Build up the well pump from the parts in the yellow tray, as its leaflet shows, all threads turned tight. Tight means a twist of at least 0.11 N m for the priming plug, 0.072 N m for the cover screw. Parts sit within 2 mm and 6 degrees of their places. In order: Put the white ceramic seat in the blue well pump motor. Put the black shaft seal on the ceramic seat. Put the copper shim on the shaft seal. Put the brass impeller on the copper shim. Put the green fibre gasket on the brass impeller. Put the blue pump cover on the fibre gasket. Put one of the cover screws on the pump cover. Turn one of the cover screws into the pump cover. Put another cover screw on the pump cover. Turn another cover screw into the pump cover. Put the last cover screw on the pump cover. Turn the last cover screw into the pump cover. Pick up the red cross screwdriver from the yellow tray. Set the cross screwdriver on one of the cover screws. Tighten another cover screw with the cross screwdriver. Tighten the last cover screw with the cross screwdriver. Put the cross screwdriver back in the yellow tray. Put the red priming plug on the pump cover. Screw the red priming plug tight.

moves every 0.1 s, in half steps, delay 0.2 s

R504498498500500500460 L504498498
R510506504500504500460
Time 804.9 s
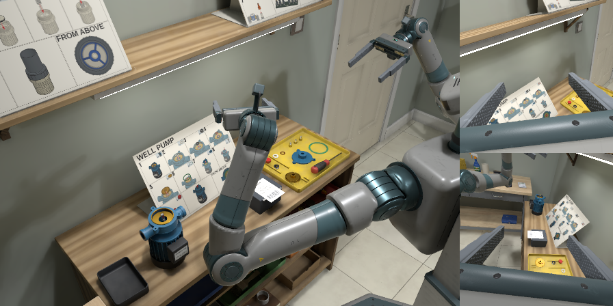C537 R617672589424539449443497582128e716713604 L505653506486528595599503514128e495711415

R520518511500512498460
R537534523498524496460
R553546532498534494462
R565556540498540494500
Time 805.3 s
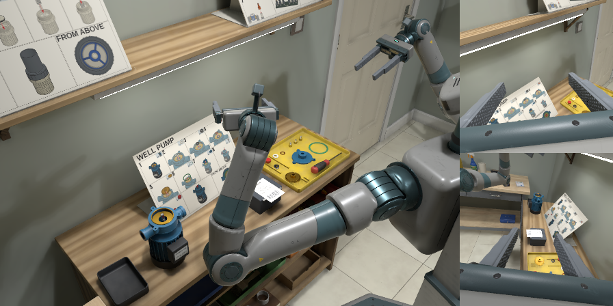C537 R619674590422540452447498584059e718714604 L505653506486528595599503514128e495711415

R569562544498544492500
R571566544496544492500
R571566546496546492500
R573566546498546492500
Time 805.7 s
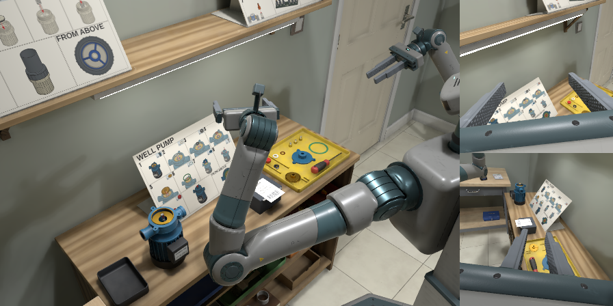C537 R629683597414543471468501595036e735719599 L505653506486528595599503514128e495711415

R573566546498546490500
R575564546498544490500
R575566546496544492500
R575566546498546492500
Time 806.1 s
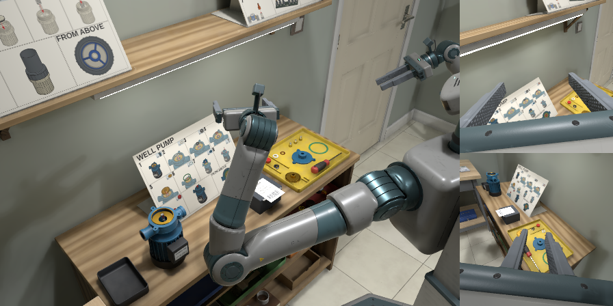C537 R641695606412547494495504600036e755723589 L505653506486528595599503514128e495712415

R575566546498546492500
R575566544498546490500
R577566544496546490500
R577566544496546490500
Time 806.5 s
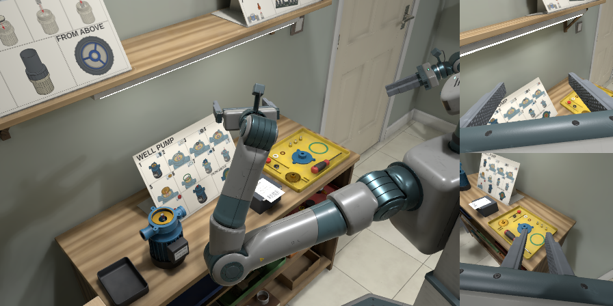C537 R654706614415551516522505597036e772722577 L505653506486528595599503514128e495712415

R579566544498546492500
R579566544498546492500e556470440
R581564543498546492500
R581564541498546490500
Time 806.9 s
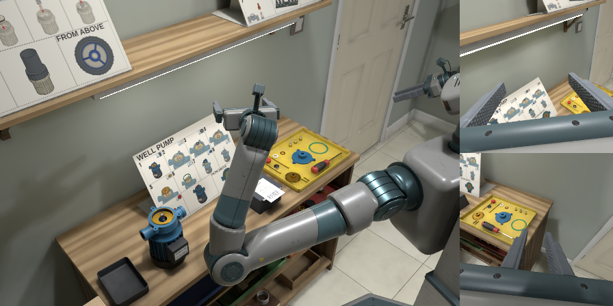C537 R666718622425555537548506588036e785717565 L505653506486528595599503514128e495711415

R581566541498546490500
R581566541498546492500
R583566539496546492500
R583564539496546492500
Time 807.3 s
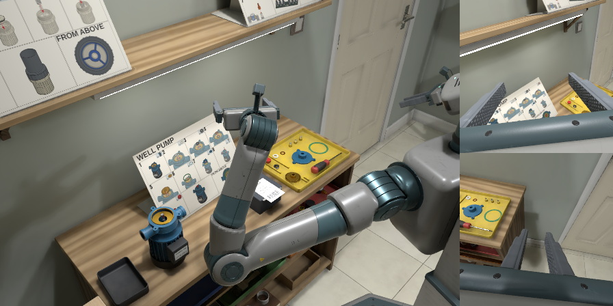C537 R680729630441559554569504572036e793712557 L505653506486528595599503514128e495711415

R579562538498544492500
R567552532498538492500
R553540522498530494500
R534524513498520496500
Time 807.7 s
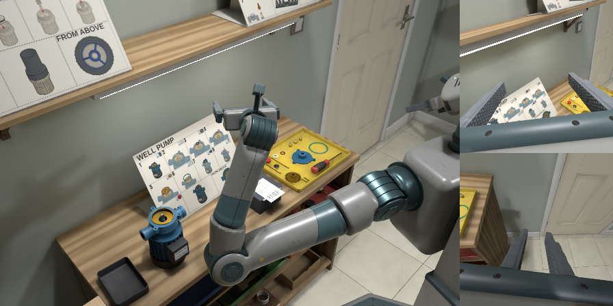C537 R693741637459563566586502551036e795712553 L505653506486528595599503514128e495711415

R518512505
hold
hold
hold
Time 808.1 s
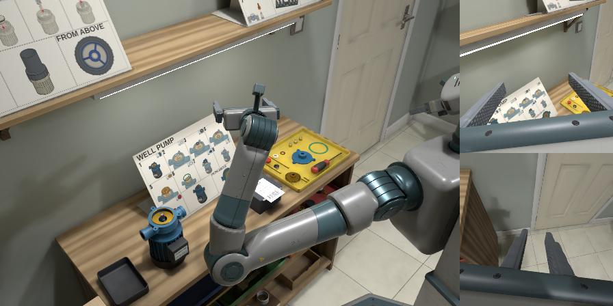C537 R698745639468564569591501542036e794716553 L505653506486528595599503514128e495711415

R502498498
hold
R504498496
R504496496
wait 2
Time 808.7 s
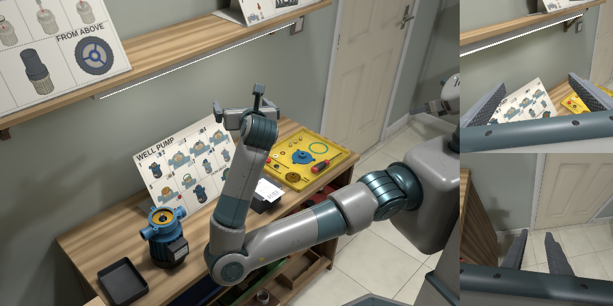C537 R699745639468564570591500541036e794716553 L505653506486528595599503514128e495711415

hold
L502496498
R500488498e500488502 L502486498e500488500
R500470498e500470502 L502470498e500472500
R502452498e500454502 L500452498e500454500
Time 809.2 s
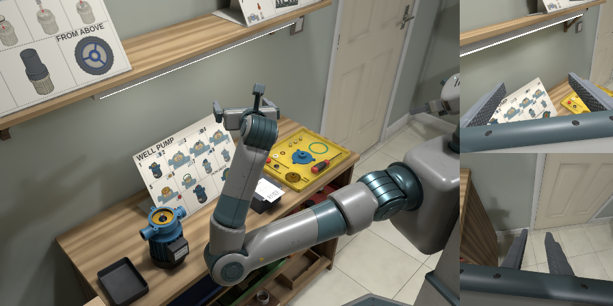C537 R699745639468564569591500541036e794715553 L505653506486528595599503514128e495711415

R502440498e500448502 L500440498e500440498
R502438498e500446502 L502438498e500438498
R502440498e498446502 L502440498e500442498
R502450498e500450500 L502452498e500454502
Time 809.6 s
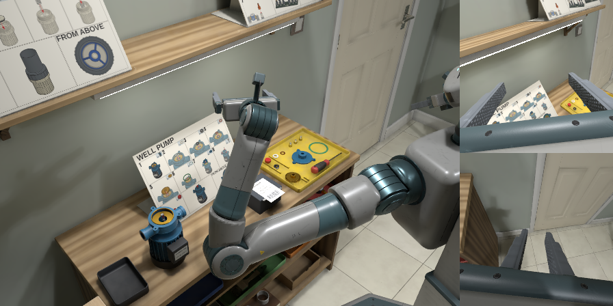C537 R699737639468564570591500541036e795708553 L505645506486528595599503514128e495705415

R502468498e500464498 L502468498e502472504
hold
hold
hold
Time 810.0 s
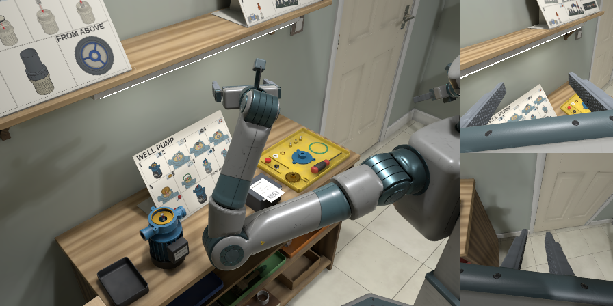C537 R699729639468564570591500541036e795699553 L505637506486528595599503514128e495696415

hold
B500501501
B501507503
L500498496 B502516508
B503527513
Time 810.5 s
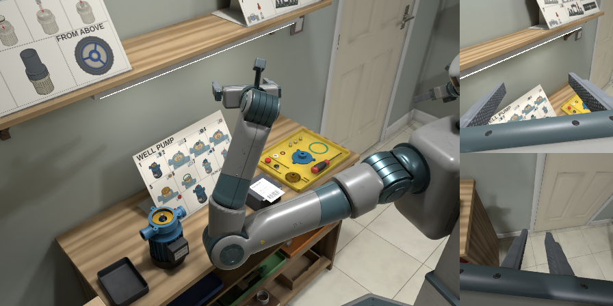C537 R699729639468564569591500542036e794699553 L505637506486528595599503514128e495696415

R492494496502500498500 B504536518
B505545522
R496496496 B505552526
B505558529
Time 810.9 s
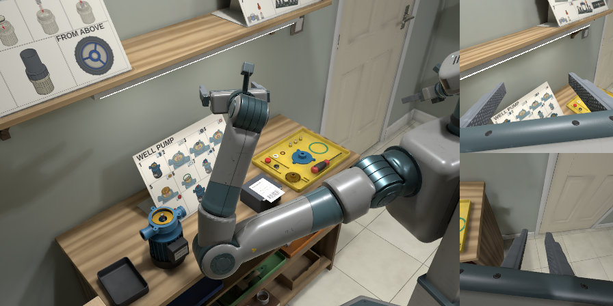C537 R682729637465564568589501545036e781699555 L494637498482528594598503518128e487696406

B506562531
B506565532
B506566533
B506566533
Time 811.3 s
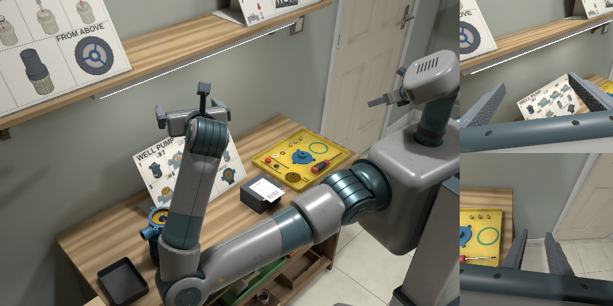C537 R643729630460564565585500553036e748699557 L467637475474528592596503526128e469696383

B506565533
B506562531
B505556528
B505549525
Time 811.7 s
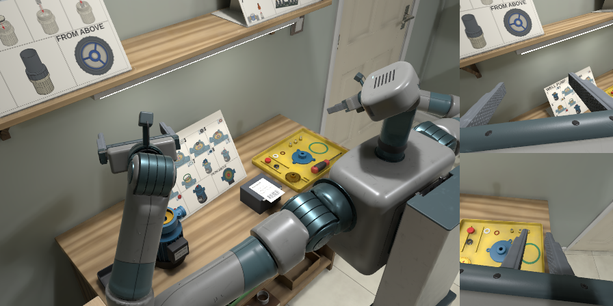C537 R598729618454564561579500561036e710699555 L439637445465528589593503536128e450696354

B504542521
B504534517
B503524512
B502514508
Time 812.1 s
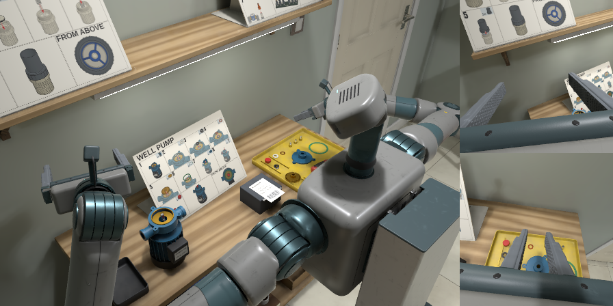C537 R564729605449564557574499567036e682699552 L419637420458528586590503543128e437696331

hold
hold
hold
hold
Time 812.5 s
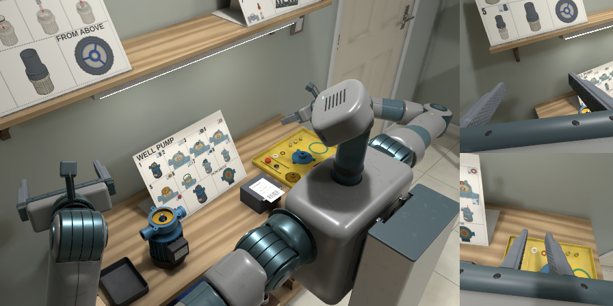C537 R553729600448564556573499569036e672699550 L413637412456528585589503545128e434695323

hold
hold
hold
hold
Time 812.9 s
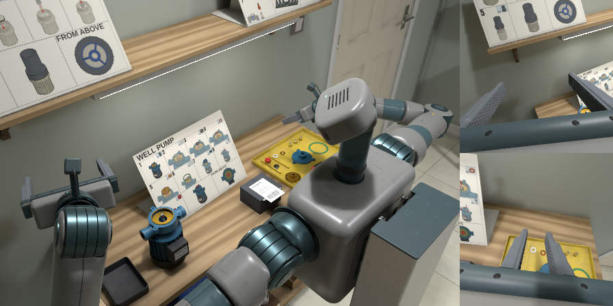C537 R554729601447564556573500569036e672699550 L414637413456528585589503545128e434696323

R498522502500498500500
R492550506500496502500
R484586510502492502500
R480608515502490502500
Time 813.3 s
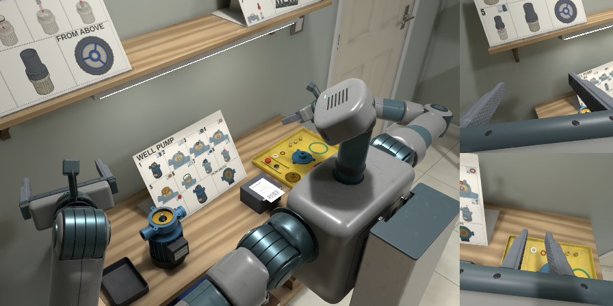C537 R554730601447564556572500569036e672700550 L414637413456528585589503545128e434696323

R480614515502488502500
R484606510502490502500e489564480
R490586506
R496566502
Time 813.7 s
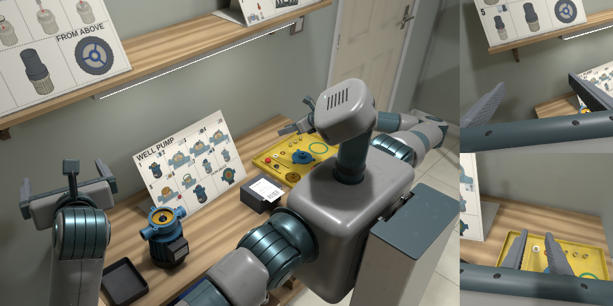C537 R551746603444563553569500573036e671711547 L414637413456528585589503545128e434696323

R498538500
hold
hold
hold
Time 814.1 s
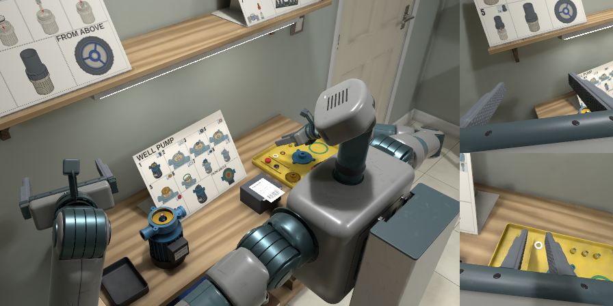C537 R549759604442563552567500574036e670719545 L414637413456528585589503545128e434696323

hold
R502500502500492500500
R500504504500482500500
R498510506500470500500
R496512508500462500500
